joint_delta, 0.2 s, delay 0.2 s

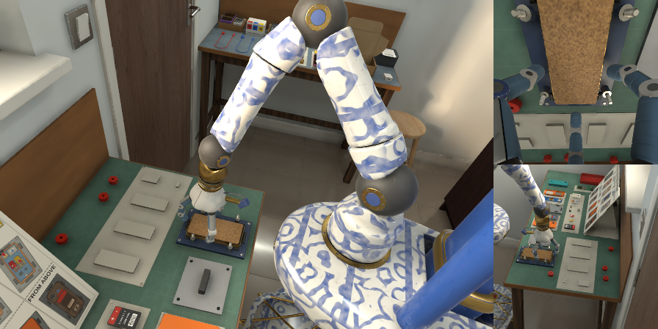R joints 25 39 34 128 -54 24 -17, 426 34 36, 6 2 -100, 35 94 4, 89, tips 0 -52 146, 45 26 147, -45 26 146. Torso joints 542. Base. Camera 213 526 737, 18 -72 -66, -93 -35 13

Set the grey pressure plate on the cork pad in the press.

R529479536501536525468501t500500500i500500500m500500500 B500500500
